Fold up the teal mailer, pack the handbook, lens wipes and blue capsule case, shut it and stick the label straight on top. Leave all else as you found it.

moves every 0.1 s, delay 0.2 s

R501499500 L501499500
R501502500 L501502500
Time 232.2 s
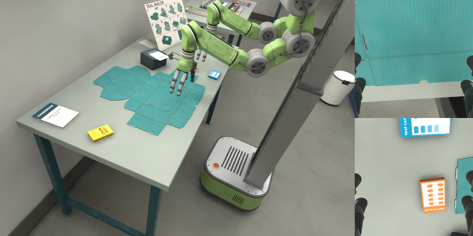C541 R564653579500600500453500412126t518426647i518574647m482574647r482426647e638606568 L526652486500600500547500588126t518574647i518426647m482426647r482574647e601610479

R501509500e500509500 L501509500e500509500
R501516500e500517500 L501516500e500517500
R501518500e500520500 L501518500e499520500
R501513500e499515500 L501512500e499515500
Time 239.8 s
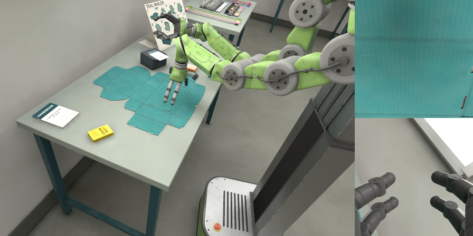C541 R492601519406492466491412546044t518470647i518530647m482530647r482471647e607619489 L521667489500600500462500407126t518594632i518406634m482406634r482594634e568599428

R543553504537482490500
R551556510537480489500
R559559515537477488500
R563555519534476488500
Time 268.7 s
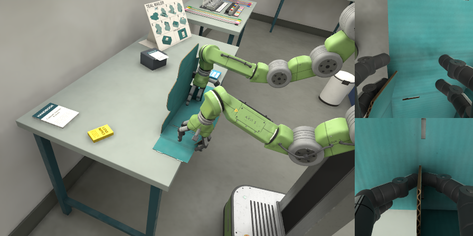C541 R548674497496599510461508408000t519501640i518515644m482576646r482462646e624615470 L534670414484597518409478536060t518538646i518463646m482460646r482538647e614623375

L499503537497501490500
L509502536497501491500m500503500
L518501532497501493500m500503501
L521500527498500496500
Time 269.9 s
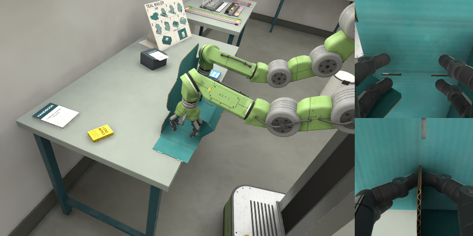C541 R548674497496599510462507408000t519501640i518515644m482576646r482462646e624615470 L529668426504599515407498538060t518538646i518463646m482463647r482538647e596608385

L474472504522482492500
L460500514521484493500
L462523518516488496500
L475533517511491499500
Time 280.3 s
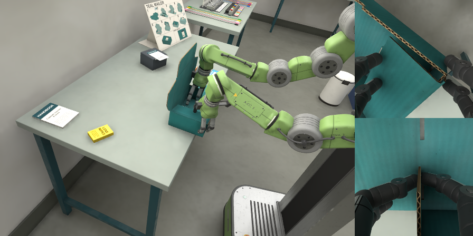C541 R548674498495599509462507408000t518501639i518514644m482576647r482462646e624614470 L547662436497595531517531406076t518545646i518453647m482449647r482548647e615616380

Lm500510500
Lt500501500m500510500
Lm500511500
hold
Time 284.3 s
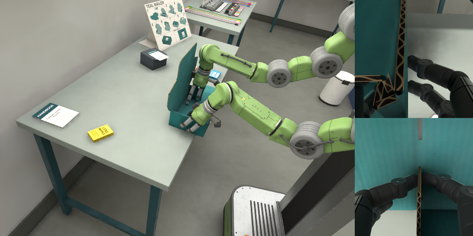C541 R547674498495599509462506408000t518501639i518514644m482574648r482462646e624615470 L531672433452587513466495406003t518496642i518477644m482478644r482497642e622624381

Lt500524507i500483502
Lt500527507i500483501m500525489r500473481
Lt500528504i500482499m500523489r500472480
Lt500529501i500482498r500479487
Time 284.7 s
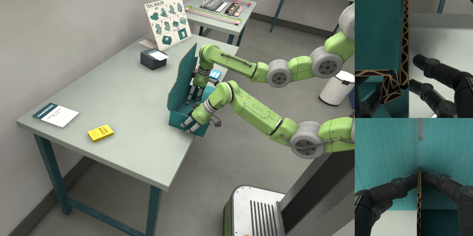C541 R548674498495599509462507408000t518501639i518514644m482575647r482462646e624615470 L531671434452587513466495406032t518510647i518463646m482479644r482498644e622624381

Lt500529498i500482497r500481488
Lt500529496i500482496
Lt500528493i500482495m500522490
Lt500524492i500483494m500521490r500479487
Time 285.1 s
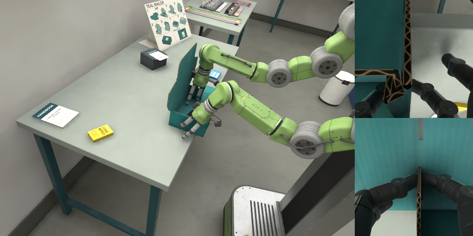C541 R548674498495599509462507408000t518501639i518514644m482575647r482462646e624614470 L531671434452587513466495406090t518548651i518442645m482480644r482499645e622624381

Lt500518493i500486495r500482490
Lt500513495i500490497m500520491r500483491
hold
L499500504501500500500
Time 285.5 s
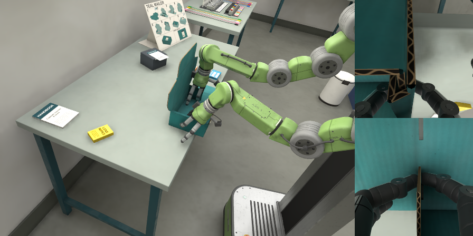C541 R548674498495599509462507408000t518501639i518514644m482575647r482462646e624614470 L531671434452587513466495406126t518580642i518421639m482481644r482500645e622624381

L499502504501498500500
L499503504500497500500
L499505504500497499500
L499506504500496499500
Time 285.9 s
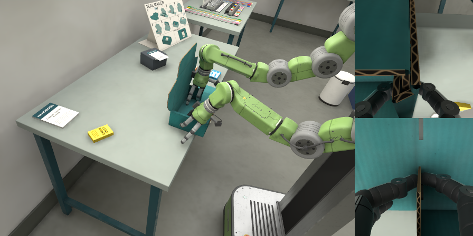C541 R548674498495599509462507408000t518501639i518514644m482575647r482462646e624614470 L531671434452587513467495406126t518588639i518415637m482482644r482501645e622624381

L499507503500496499500
L499508503500496499500
L499510503500496499500
hold
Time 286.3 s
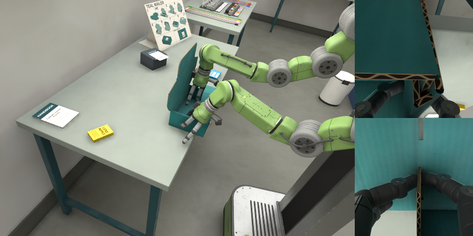C541 R548674498495599510462507408000t518501639i518514644m482575647r482462646e624614470 L531671435451587510473495404126t518588639i518415637m482482644r482502645e622623382

hold
L498509502
hold
hold
L499510501
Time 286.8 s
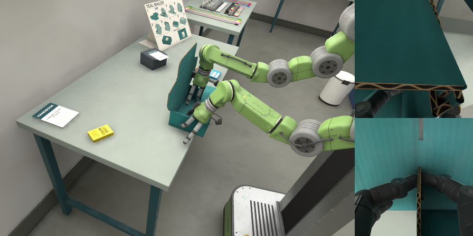C541 R548674498495599510462507408000t518501639i518514644m482575647r482462646e624614470 L531672435450586508476496403126t518588639i518415637m482483643r482502645e622623383

L499513501
L499516501
L499518501
L499519501
R505523496 L499521500t500509495i500493497r500487494
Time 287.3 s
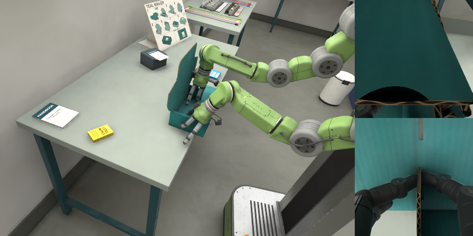C541 R548674498495599510462507408000t518501639i518514644m482575647r482462646e624614470 L531672435449586509476496403126t518588639i518415637m482484641r482503646e622623382

L499522499499500497500
L500522498t500509494i500494497
L500522498t500507495i500495498
L500523498i500495498m500512497
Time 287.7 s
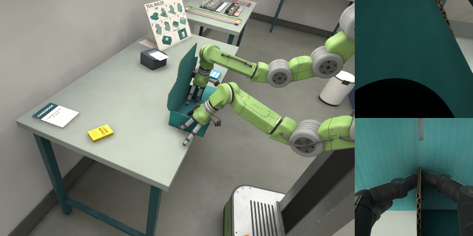C541 R548674498494599510461507408000t518501639i518514644m482576647r482462646e624614470 L531674436449585510477497403126t518596634i518409635m482487639r482506646e622624382

L500523497i500495498
R504524497
hold
hold
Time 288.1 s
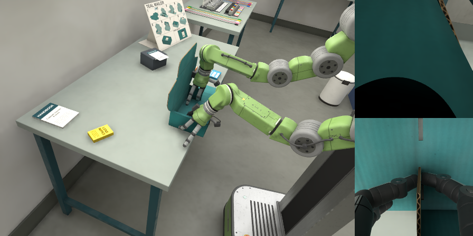C541 R548674498494599510461507408000t518501639i518514644m482576647r482462646e624614470 L531675436449586510477498403126t518602630i518404633m482487639r482506646e622624382

L500522497
L500524497
L500526497
L501527497
L501528497
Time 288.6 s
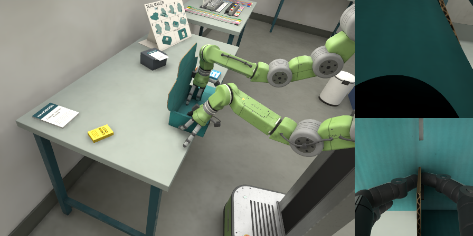C541 R548674498494599510461507408000t518501639i518514644m482576647r482462646e623614471 L531675436450586510477498403126t518602630i518403632m482487639r482506646e622623383

R504524496 L500529497t500499500i500495496
Li500494496
hold
Li500495496
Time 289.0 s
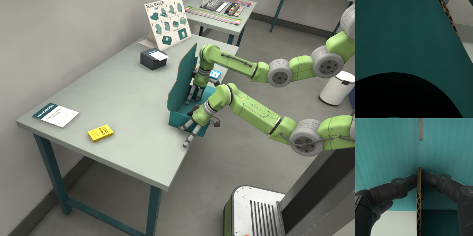C541 R548674498494599510461507408000t518501639i518514644m482576647r482462646e623614471 L531676436450586510477498403126t518601630i518401631m482488639r482507647e621623383

L501527496t500499501
Li500498498r500486494
L501525496
L501520496
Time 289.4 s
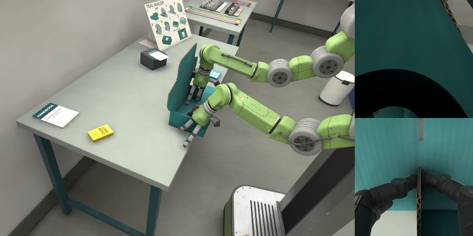C541 R548674498494599510461507408000t518501639i518514644m482576647r482462646e623614471 L531676436450586509478497403126t518600630i518396628m482488639r482507647e621623383

L500513496t500501500i500503502
L500508496i500504503
R505524496 L500505496i500505503
L500505497
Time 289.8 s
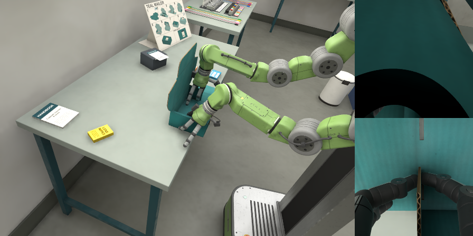C541 R548674498495599509462507408000t518501639i518514644m482576647r482462646e624614471 L531676436451587509478497403126t518601631i518398628m482488640r482508647e621623383

R505523496
R505522496 Li500501501
hold
Li500498498m500494499
Li500496498m500492499
Li500495497m500493498r500486494
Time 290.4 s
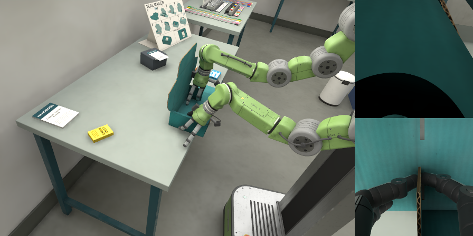C541 R548674498495599509462507408000t518501639i518514644m482577647r482462646e624614471 L531676436451587509477497403126t518601631i518399630m482488641r482508647e622623383

Li500496497m500492498
Li500501501m500491500
Li500499498m500493502r500487494
L500505499i500499499m500499503
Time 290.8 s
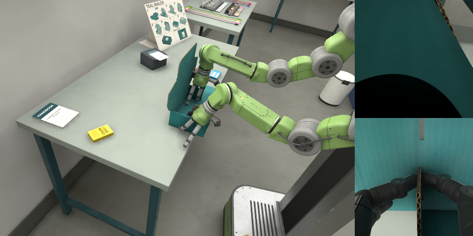C541 R548674498495599509462507408000t518501639i518514644m482576647r482462646e624614470 L531676436451587507478496403126t518601631i518394626m482478639r482505647e622623383

hold
Li500504504m500510500
Li500502502m500511500r500487494
Lm500512499
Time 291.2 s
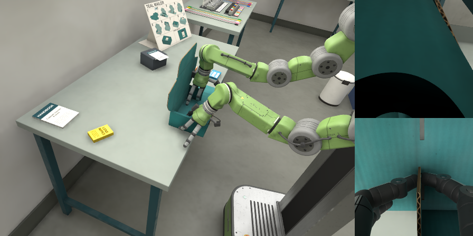C541 R548674498495599509462507408000t518501639i518514644m482576647r482462646e624614470 L531676436451587507478495403126t518601631i518392624m482472641r482504647e621623383

Li500501501m500513497
Li500502501m500512495
Lm500508495r500486494
Li500503502m500507502
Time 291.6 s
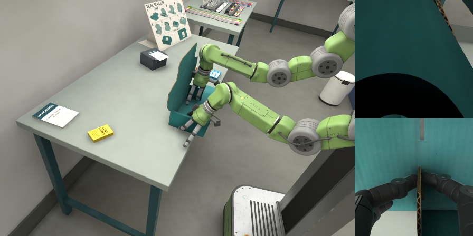C541 R548674498495599509462507408000t518501639i518514644m482576647r482462646e624614470 L531676436451587507478495403126t518601631i518394626m482481642r482505647e621623383

Li500505504m500510500
Lm500510498
Li500505504r500485493
Lm500508497
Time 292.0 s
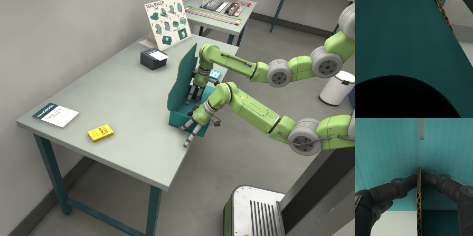C541 R548674498495599509462507408000t518501639i518514644m482576647r482462646e624614471 L531676436451587508477496403126t518601631i518397628m482485642r482505648e622623383

L499506498
Li500504503
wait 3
L499507498
L499510498
L499512498
L499515498i500499499
L499518497
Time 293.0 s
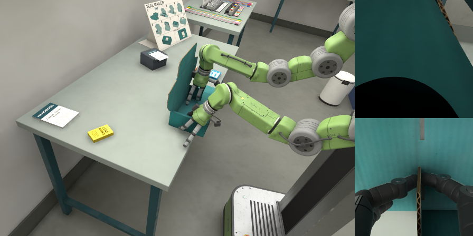C541 R548674498495599509462507408000t518501639i518514644m482577647r482462646e624614470 L531676436451587508477496403126t518601631i518398629m482486642r482506648e622623383

L500520497i500498499
L500521497
R504523496 L500522497i500499499
L500522497i500502501
